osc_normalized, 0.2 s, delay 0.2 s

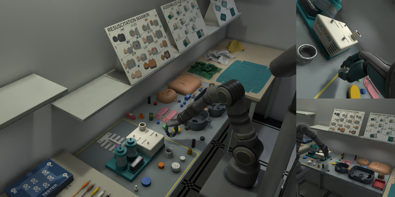R 472 -80 57, 0 0 -100, 96 27 0, 11, tips 13 27 104, 20 50 105, 6 52 105. Base. Camera -68 885 1018, 49 -68 -55, -81 -58 0

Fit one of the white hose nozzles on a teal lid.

[0.099, 0.230, 0.177, 0.011, 0.005, -0.010, 1.00, -0.001, 0.006, 0.000, 0.000, 0.000, 0.000, -0.003, -0.005, -0.006, 0.000, 0.000, 0.000]
